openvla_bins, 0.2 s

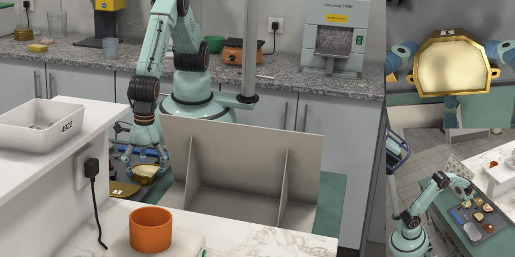R -147 122 1700, -3 94 35, 80 -19 57, 83, tips 0 -50 147, 43 24 147, -43 24 146. Base. Camera 741, 3 -94 -35

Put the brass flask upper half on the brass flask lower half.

127 128 128 128 128 128 122 128 129 128 127 127 128 128 128 128 128 128 128
